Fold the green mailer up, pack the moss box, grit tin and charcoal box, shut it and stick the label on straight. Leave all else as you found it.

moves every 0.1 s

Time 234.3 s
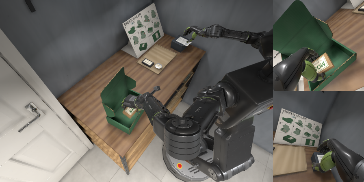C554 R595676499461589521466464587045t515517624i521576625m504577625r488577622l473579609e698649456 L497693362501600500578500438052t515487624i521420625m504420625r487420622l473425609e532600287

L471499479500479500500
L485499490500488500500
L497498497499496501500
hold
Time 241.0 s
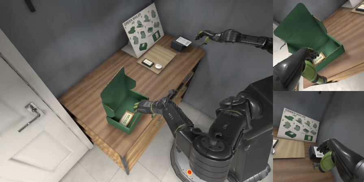C554 R614676486461589521465464587045t515517624i521576625m504577625r488577622l473579609e718649443 L517692358500600500579500439082t515502624i521405625m504405625r488404622l473405607e549602275

L517503561500518500500r500498500
L517503560500517500500
L517503559500517501500
L518502558500518501500
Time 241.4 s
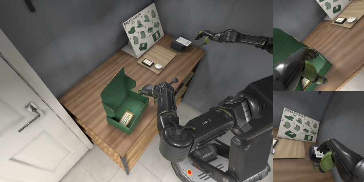C554 R614676486461589521465464587045t515517624i521576625m504577625r488577622l473579609e718649443 L524693384500600500561500420084t515503624i521404625m504404625r488403622l472402606e532618288

L518503558500518500500
L518503559500517500500
L518503559501517500500e488559550
L519502559501518500500e495550555
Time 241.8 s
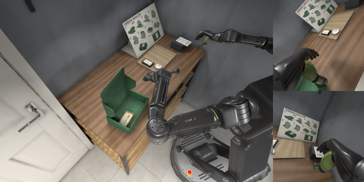C554 R614676486461590521465464587045t515517624i521576625m504577625r488577622l473579609e718649443 L531695409501600500538499407084t515503624i521404625m504404625r488403622l472402606e524645308

L518502558501518501500e501541558
L518503558500518501500e506533559
L518502558500517501500
L518502558501517500500
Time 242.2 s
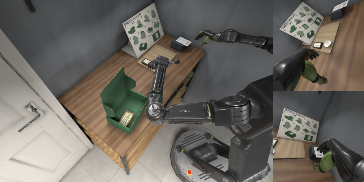C554 R614676486461589521465464587045t515517624i521576625m504577625r488577622l473579609e718649443 L539696435500600499512499401084t515503624i521404625m504404625r488403622l472402606e526660334

L517503558501517500500
L516502557501517501500
L516502557501517501500
L515502556501516501500
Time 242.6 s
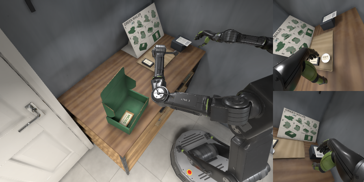C554 R614676486461589521465464587045t515517624i521576625m504577625r488577622l473579609e718649443 L546698461501600499485499401084t515503624i521404625m504404625r488403622l472402606e534663360

L514501552501515501500
L509500534502510501500
hold
L498499499
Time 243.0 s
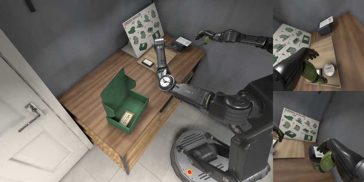C554 R615676487461589521465464587045t515517624i521576625m504577625r488577622l473579609e718649443 L549698473500600500473499404084t515503624i521404625m504404625r488403622l472402606e544660376

hold
L499500498
L500512500
L500527501
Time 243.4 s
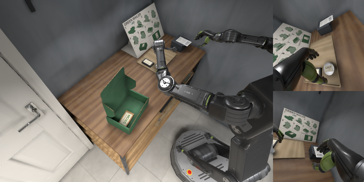C554 R614676486461589521465464587045t515517624i521576625m504577625r488577622l473579609e718649443 L549702473500600500474500404084t515503624i521404625m504404625r488403622l472402606e544661375

L500535501
L499534501
L499527500
L500519499
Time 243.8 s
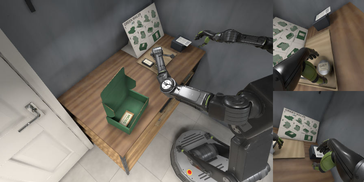C554 R614676486461589521465464587045t515517624i521576625m504577625r488577622l473579609e718649443 L549716474500600500474500404084t515503624i521404625m504404625r488403622l472402606e548666376

L501514499
L501512499
L501508498
hold
